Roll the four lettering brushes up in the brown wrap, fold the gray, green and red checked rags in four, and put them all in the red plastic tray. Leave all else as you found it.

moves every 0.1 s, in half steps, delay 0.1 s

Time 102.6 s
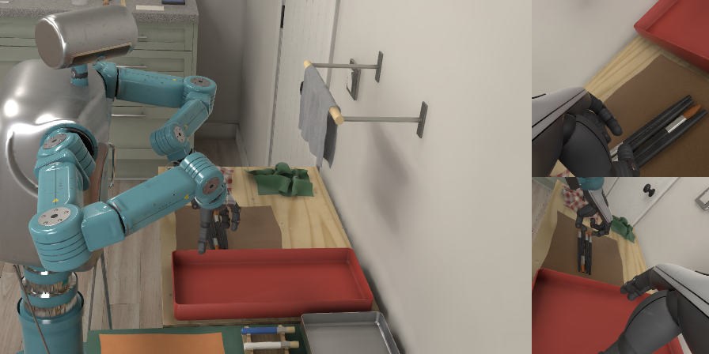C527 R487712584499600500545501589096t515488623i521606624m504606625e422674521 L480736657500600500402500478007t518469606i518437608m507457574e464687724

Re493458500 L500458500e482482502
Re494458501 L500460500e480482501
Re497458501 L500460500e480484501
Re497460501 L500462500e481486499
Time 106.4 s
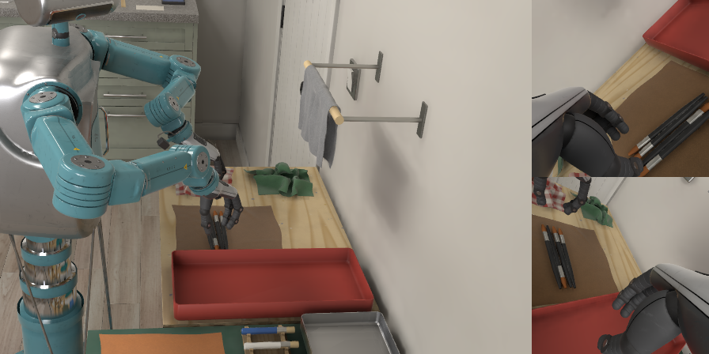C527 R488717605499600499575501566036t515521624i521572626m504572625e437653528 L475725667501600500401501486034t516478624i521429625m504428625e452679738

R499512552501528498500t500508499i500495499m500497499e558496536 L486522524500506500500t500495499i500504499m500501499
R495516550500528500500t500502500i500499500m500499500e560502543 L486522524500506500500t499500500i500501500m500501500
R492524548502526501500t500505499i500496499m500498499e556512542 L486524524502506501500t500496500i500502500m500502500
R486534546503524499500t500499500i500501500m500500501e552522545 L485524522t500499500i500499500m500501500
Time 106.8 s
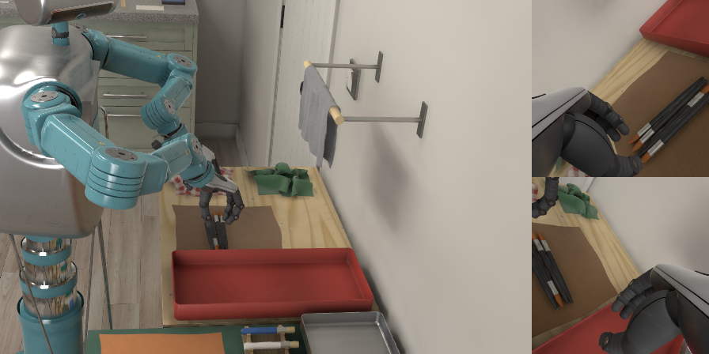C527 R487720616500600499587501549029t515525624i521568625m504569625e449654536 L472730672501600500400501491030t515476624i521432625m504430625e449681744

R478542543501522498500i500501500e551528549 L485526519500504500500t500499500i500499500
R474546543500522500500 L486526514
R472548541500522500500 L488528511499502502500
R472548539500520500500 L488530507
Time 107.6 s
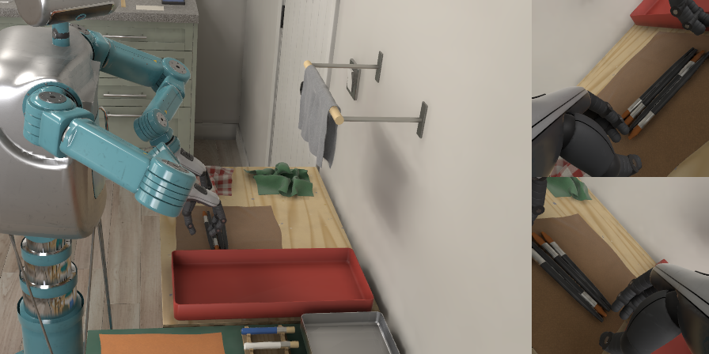C527 R476739631500600500597500524030t515525624i521569625m504569626e464671556 L466742676500600500400500493029t515475624i521431625m504431625e443687748

R472534498 L492522502
R476530496 L492518502
R479526495 L494516501
R485518497 L496512499
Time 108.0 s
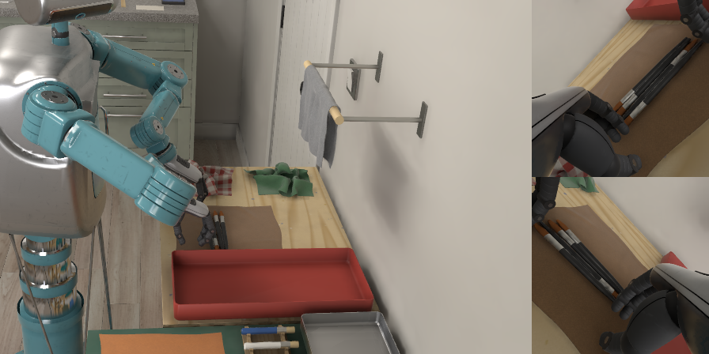C527 R470746631500600500597500523030t515525624i521569625m504569626e463676557 L464747677500600500400500494029t515475624i521431625m504431625e442689748

R488512499 L496510499
R493508500
hold
hold
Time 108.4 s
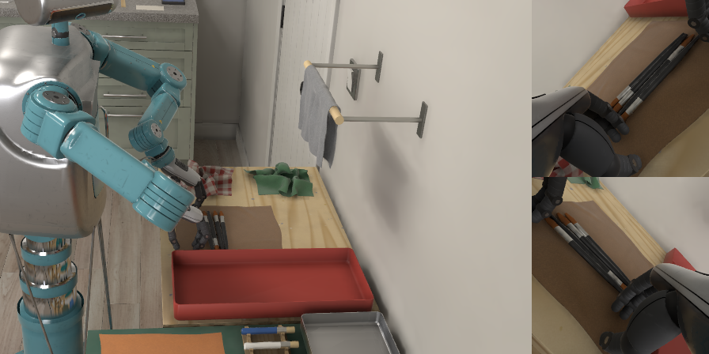C527 R468749631500600500597500523030t515525624i521569625m504569626e462677557 L463749677500600500400500493029t515475624i521431625m504431625e441690748

hold
R500502500 L500502500
R500506500 L500506500
R500510500 L500510500e504498498
R500508500 L500508500
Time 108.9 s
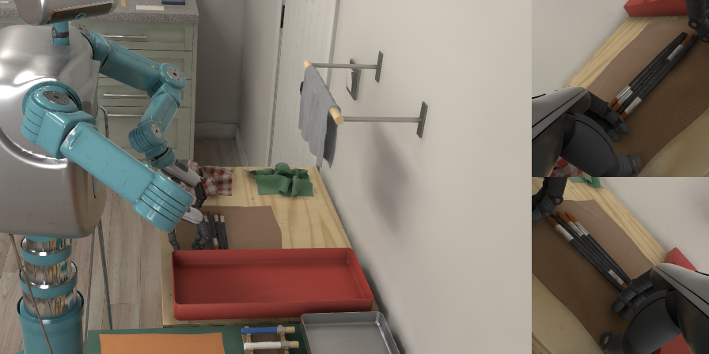C527 R468750631500600500597500524030t515525624i521569625m504569626e462678557 L463750677500600500400500493029t515475624i521431625m504431625e442690748

hold
R500502500 L500502500
hold
hold
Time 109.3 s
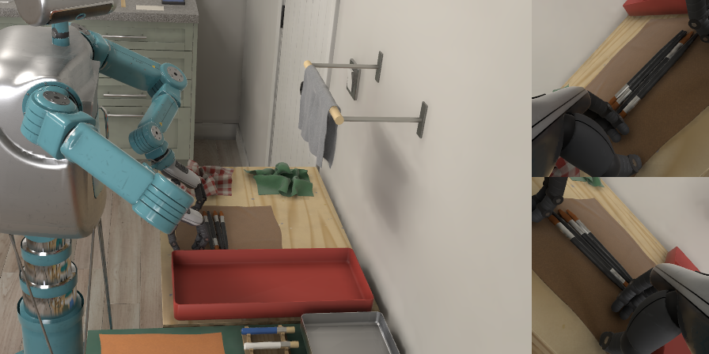C527 R468750631500600500597500524030t515525624i521569625m504569626e462678558 L463750677500600500400500493029t515475624i521431625m504431625e442690748

hold
R500502500 L500502500
R500504500 L500504500
R500504500 L500506500
R500504500m500500499 L500506500
R500506500 L500506500
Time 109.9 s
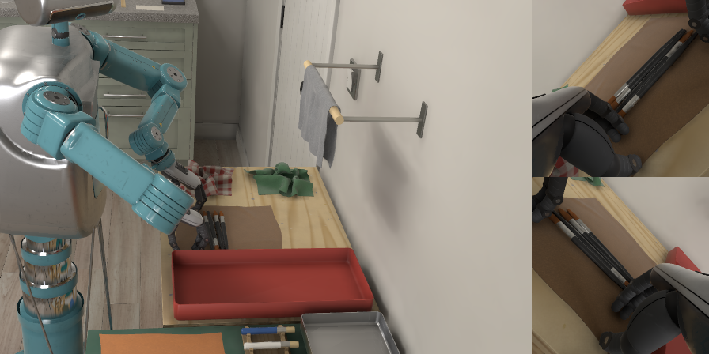C527 R468751631500600500597500524030t515525624i521569625m504569625e462679558 L463751676500600499400500493029t515475624i521431625m504431625e442690748

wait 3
Rt500500501
Lt500501500
Li501500501
R501504498i500501500 L500504500
Rt501499500 Li501499501
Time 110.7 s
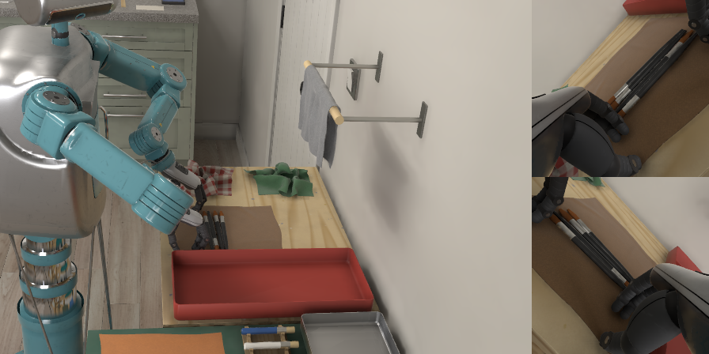C527 R468751631500600500597500524029t515525625i521569625m504569625e462679558 L464751677500600499400500493029t515476624i521432626m504431625e442691748

hold
Lt500500501
Rt501499500 Li500498500
Rt500503500i500498500m500498500 Lt500498501i500504500m500502501
Rt500505500i500496500m500496500 Lt500494500i500506500m500504501
R503506499 L502506501t500493500
Rt500505500i500496500m500496500 L503506502t500492500i500507500m500506500
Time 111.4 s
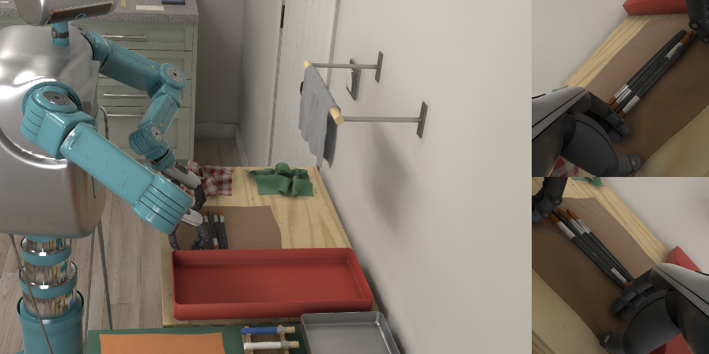C527 R468751631500600500597500524025t515527625i521567625m504566625e462679557 L464751676500600499400500493022t515472625i521436626m504434626e442690748

R504504501t500505500i500496500m500496500 L503504502t500493500i500507500m500506500
Rt500505500i500495500m500496500 L503504502t500493499i500507499m500506499
R506506499t500505500i500495500m500496501 L504506501t500493499i500508499m500506499
R506504499t500506500i500495500m500496501 Lt500494500i500507500m500505500
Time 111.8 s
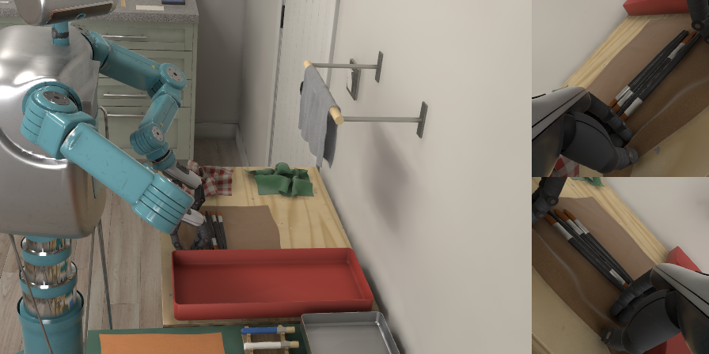C527 R469751631500600500597500524016t515530625i521562625m504562625e462679558 L464751677500600499400500493007t515465625i521443626m504441625e442690748

Rt500506500i500495500m500495500 L502504501i500505500m500504500
R504506501t500506500i500495500m500494500 L503504502t501495500i500506499m500504500
R504506501t500506500i500495500m500494500 L504506501t500493499i500507498m500505500
R504504501t501507499i500495500m500495500 Lt500492499m500505500
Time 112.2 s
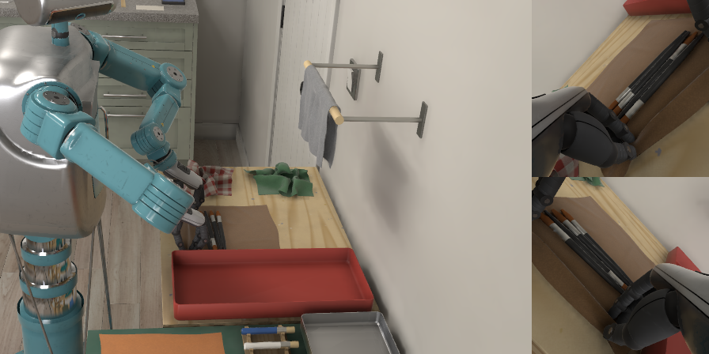C527 R469751631500600500597500524005t514536625i521556626m504555626e462678558 L465751676500600499400500494000t515461625i522448626m504446625e442690748

Rt501508499i500494500m500494500 Lt501497499m500505500
Rt501507500i500494500m500494500 L503504502t501497499i499502500m500505500
R503506499t500506500i500494499m500494500 Lt501491497i499504498m500502499
R501506498t501507498m500498499 Lt502483495i498509497m500503498
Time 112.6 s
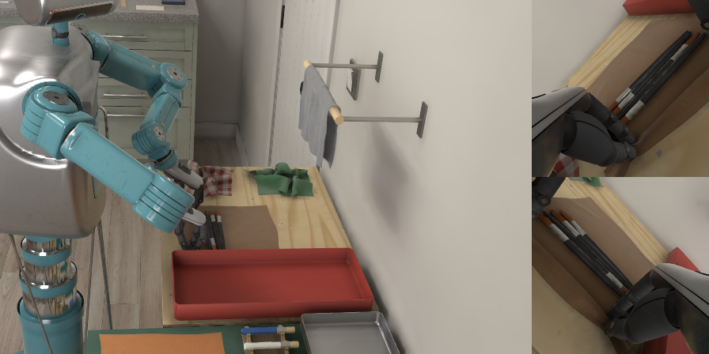C527 R470751631500600500597500524000t515539626i521552626m504550626e462678558 L465751676500600499400500494000t514462626i522449626m504451626e442690748

Rt502516494i499489496m500495497 Lt503476491i498514494m500505496
Rt502524491i498485494m501492496 Lt503474491i498514494
Rt503526490i498484493m501491496 Lm501506497
Rm501492496 Lt503475491
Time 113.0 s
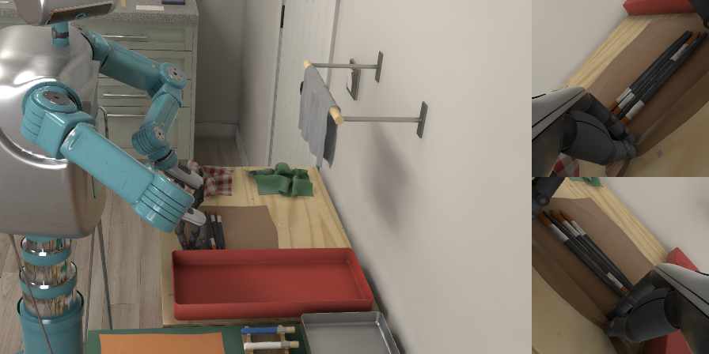C527 R470751631500600500597500524000t514539626i520551626m505549626e462678558 L465751677500600499400500494000t515460625i523450626m504451625e442690748

hold
hold
R501500498499502502500 L502500501
R502496497498502503500 L504496501501500503500
R506490499498502503500 L506490502501500506500
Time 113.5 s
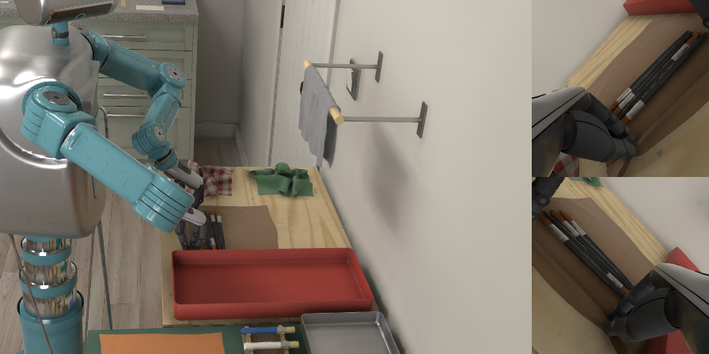C527 R470751631499600500597501523000t514540626i519552626m505549626e463678558 L465751677499600500400499494000t515459626i524449626m505450625e442690748

R504482501498502506500 L504484501501500506500
R506478502497502508500 L506480502500498507500
R510478499499502509500 L508480503499498509500
R514482500498502511500 L511484505499498512500
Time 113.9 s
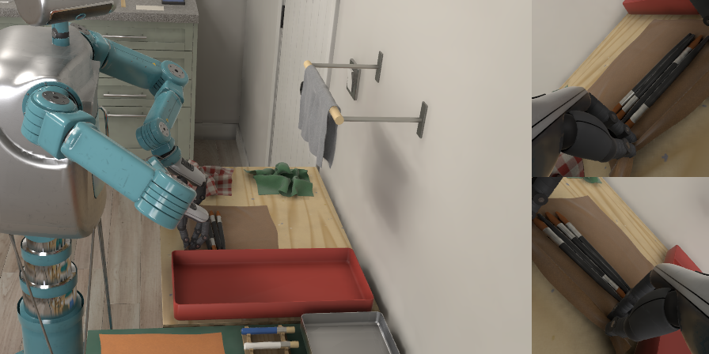C527 R471747631495600498598506521000t514540626i519552626m505549626e464675557 L466747677494600500400494493000t515459626i524449626m505450625e443687748

R516484501496502514500 L512486503500498514500
R518486502496500517500 L515488503499498516500
R519488501497500515500 L515490503499500516500
R520492499497502515500e508476506 L515492503499500516500
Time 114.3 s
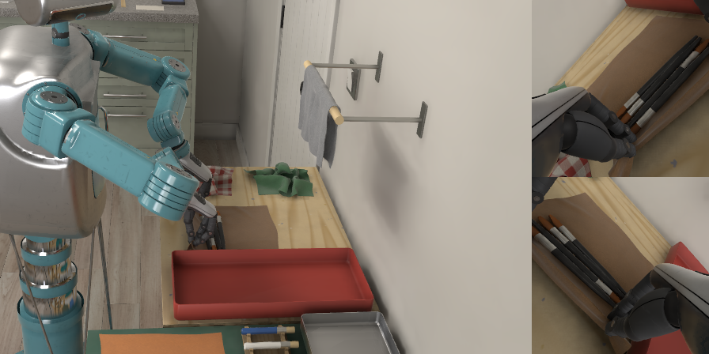C527 R474743631484599496597517520000t514540626i519552626m505549626e465670558 L469744677484599499402483492000t515459626i524449626m505450625e444684749

R519492501496502517500 L515492503499498516500
R521494502496502517500 L515496503499498516500i496516493
R521498502497500515500 L515500503499500516500e507486497
R519504501497500515500 L514504504499500516500
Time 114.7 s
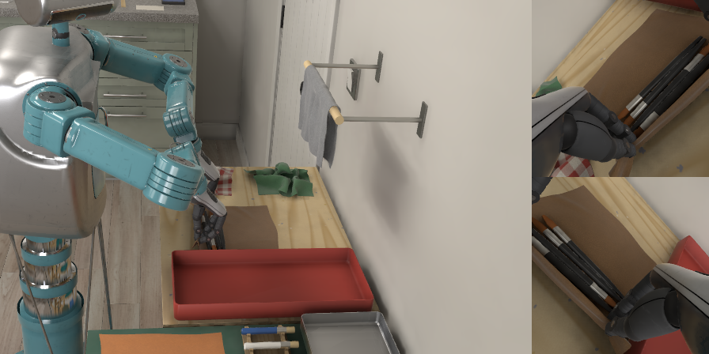C527 R478742632472596494594528518000t514540626i519552626m505549626e467666560 L471743678472596498405471491000t514459625i520448626m504450625e446682748

R517508500496500517500 L514506504500500514500m500507496
R519510501496500517500 L514506504500500514500
R519510501496500514500 L514506504500500514500
R517510500497500512500 L514508504498500513500
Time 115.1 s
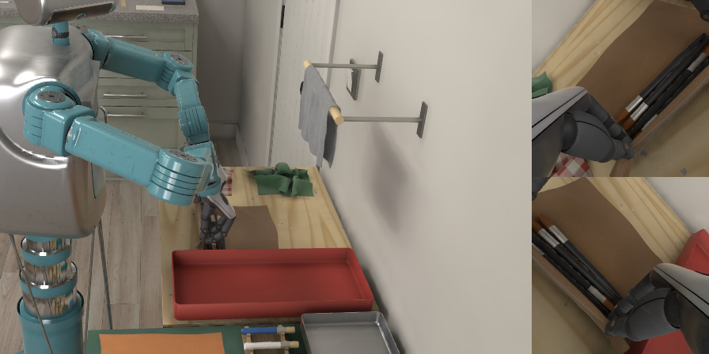C527 R481743632461592492590540518000t514540626i519552626m505549626e468666563 L474743678461592497408461492000t512460626i517448626m503450625e447681747

R513510499497500512500 L512506503498500511500
R511508498498500511500 L509506504499500509500
R511508498499500509500 L507506504501500510500
R508506498498500506500 L505504503
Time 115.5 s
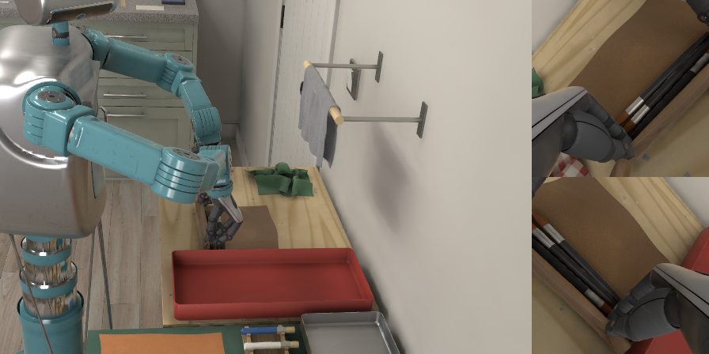C527 R484744633453588491586548517000t514540626i519552626m505549626e469666565 L476744678453588495412453492000t512460626i517448626m503450625e447681745

R506504499498500503500 L505504503502500504500
L502504504501500503500
L501502503
hold
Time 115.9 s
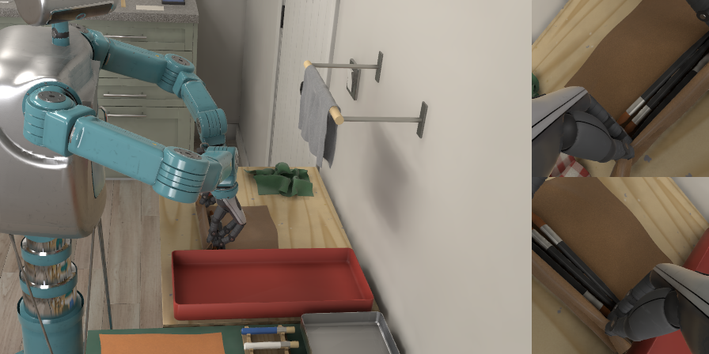C527 R485745633451587490585550517000t514540626i519552626m505549626e470667566 L477745678450587495414450492000t512460626i517448626m503450625e448681745

hold
R502504497499500502500 L502502501
R507506497 L506504502502500501500
R510506499498500503500 L509506504501500503500
R512506501498500503500 L511506502501500503500
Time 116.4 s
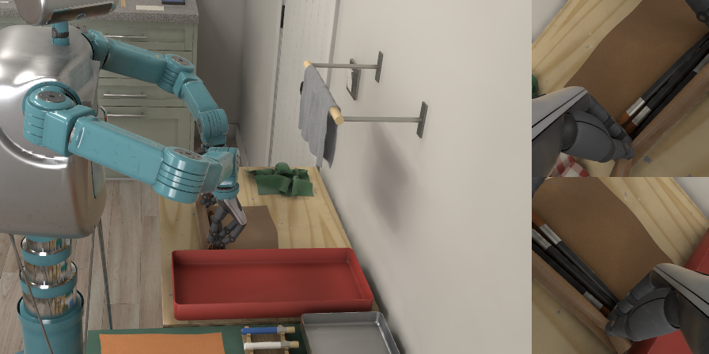C527 R486745633450586490584551517000t514540626i519552626m505549626e470667567 L478745678450586495414449492000t512460626i517448626m503450625e448681744

R510506499498500503500 L509506501501500503500
R508506498 L508504503501500503500
hold
L502502501
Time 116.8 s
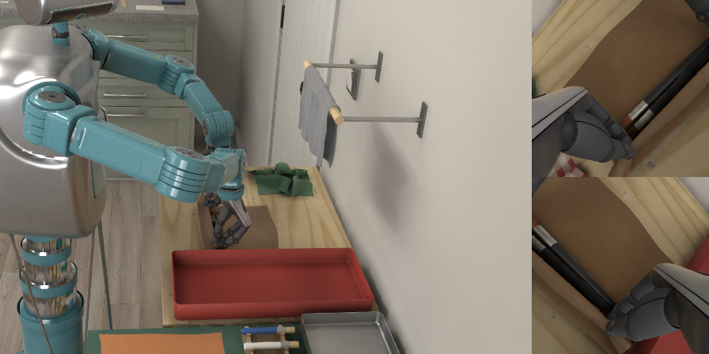C527 R488746633448585490583553516000t514540626i519552626m505549626e470668568 L479746679448585495415447492000t512460626i517448626m503450625e448681743

hold
hold
L500502500501500498500
R500500500501500496500t502519493i501488495m500496497 L500502500502500497500t504481493i503513495m501503497
R501500498500500493500t501504497i502500499m499506499 L500500500502500494500t503496497i503502498m501495499
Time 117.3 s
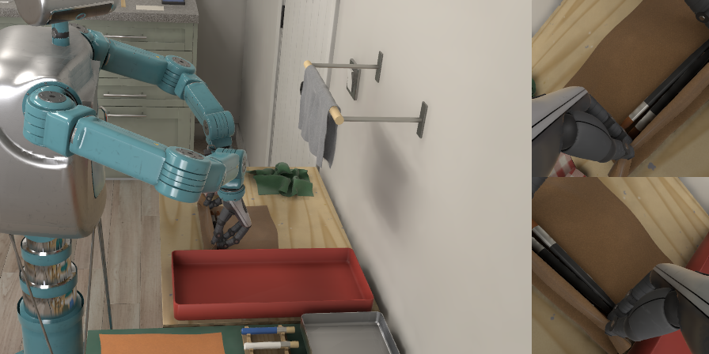C527 R488746634449585490584552516000t514540626i519552626m505549626e470668568 L480746678449586496415448492000t513459626i518448626m503449625e449682743

R501500498501500491500t501492499i502512501m499513500 L502498501501500491500t502509499i503490500m501488500
R502500501502500489500t500489499i501512499m500514500 L502500501501500488500t501512499i501485501m500487501
R502500501502500487500t500487500i501513499m500511500 L502500501502500487500t501513499i501487499m500489501
R502500501503500485500t500493500i500505499m500505500e498492492 L502500501503500485500t500507500i501494499m500495500
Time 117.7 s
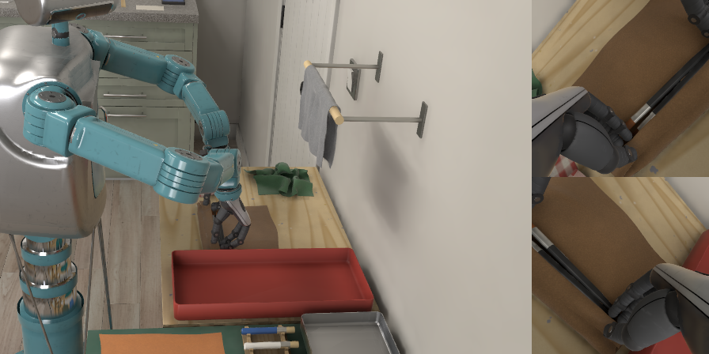C527 R488746633456589491588545517017t515531624i521563625m504563626e470668566 L480746679456590496411456491018t515469624i521435626m504437625e448682744

R502498501504500483500t500498500i500501500 L503500499502498482500t500502500i500500499m500499500
R502498501504500483500 L503500499501498481500
R502498501503500481500 L503500499502500482500e498496506
R502498501503502481500 L503500499502500482500i500501500
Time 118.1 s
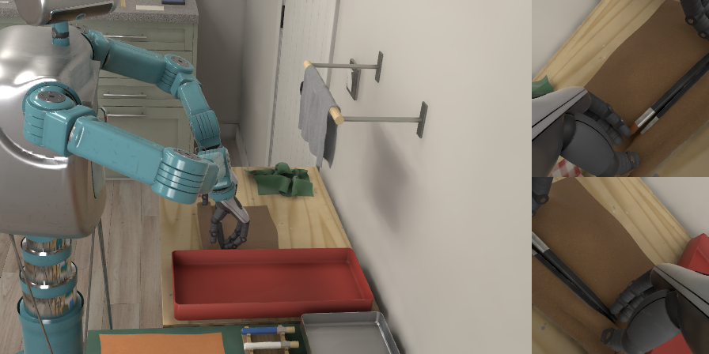C527 R489746634469595493593532518021t515529624i521565625m504565626e469667564 L481746679468595498406468490021t515471624i521435625m504436625e447682746

R502500501504502483500 L503498499502500482500
R502500501504500483500 L503500499502500482500
R503500502503500481500 L504500501501498481500
R506500502503500481500 L507500500501498481500
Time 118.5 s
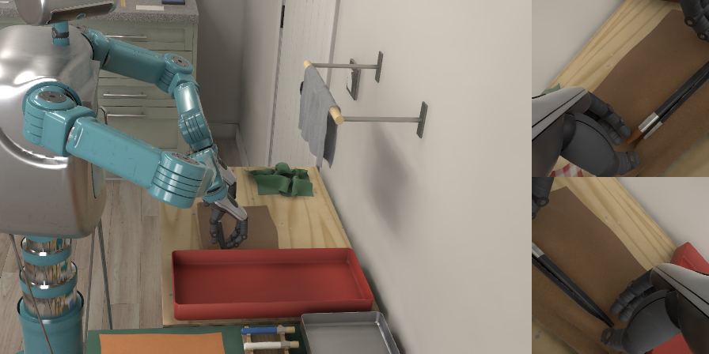C527 R490746634482598496597519518020t515529624i521564625m504565626e468668563 L483746679482598498402482489020t515471624i521436625m504436625e446682747

R509502501502500482500 L509502501502500482500
R513502502502500482500 L513502502502500482500
R515502503504500483500 L516502501502500482500
R512502503504500483500 L516502501501500484500
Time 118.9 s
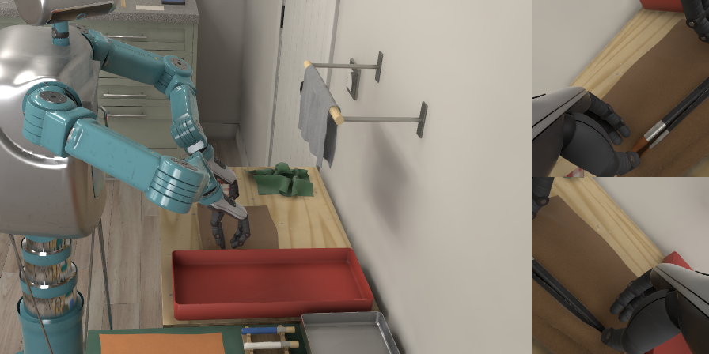C527 R494746635495600498598505518020t515529624i521564625m504565626e467671562 L486746679495600500401495489020t515471624i521436625m504436625e446684747

R512502503503500485500 L514502500502500487500
R511502502503500488500 L513502502501500488500
R509502501501500491500 L511502502502500489500e503498499
R506502502500500493500e502500504 L508502503501500491500
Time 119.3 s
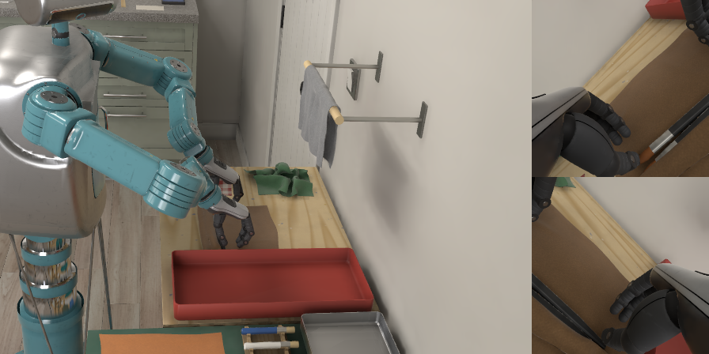C527 R496747635504600500598496518020t515529624i521564625m504565626e466673562 L489747679504600501401504489020t515471624i521436625m504436625e446684746

R506502502502500494500 L506500499
L503500499499500497500
L500500500501500498500
hold
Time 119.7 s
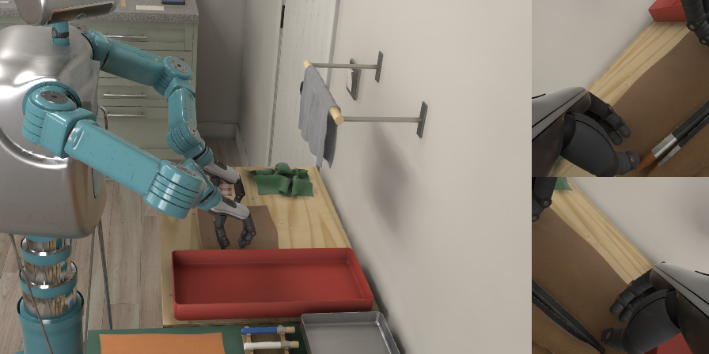C527 R497747635507600501598493518020t515529624i521564625m504565626e467673562 L490747679507600501401507489020t515471624i521436625m504436625e446684746

hold
R496496502499498497500 L499498497500502500500
R494494506499494497500 L496494495499506497500
R490490508501492496500 L491490492499508494500
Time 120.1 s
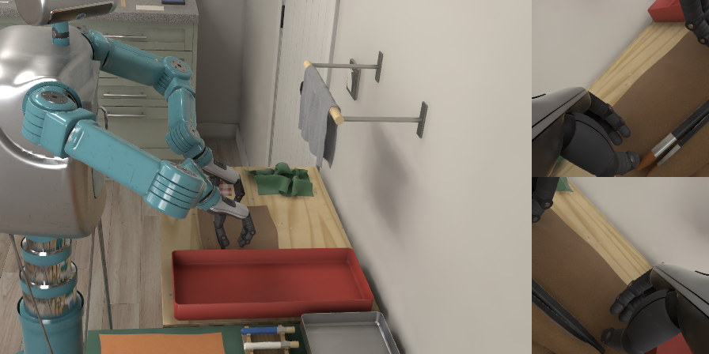C527 R496746636508600501598492520020t515529624i521564625m504565626e467673562 L490746679508600501401508491020t515471624i521436625m504436625e446684746

R486486510502490494500 L489488488500510493500
R482486512503488492500 L484488484500514493500
R478488514503486492500 L482488483501516491500
R477494513503484492500 L482492483498516492500
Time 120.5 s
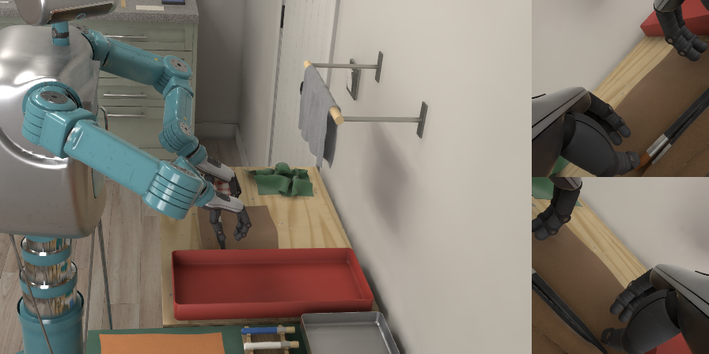C527 R493743639513599504595486528020t515529624i521564625m504565626e466673561 L487744676514599500401514500020t515471624i521436625m504436625e445684747

R478498512503482492500 L483496482498516492500
R477500509503482495500 L482500483499516494500
R477500509503484495500e498498496 L482500483501516496500
R480506508502488497500e500502500 L485504487501512496500
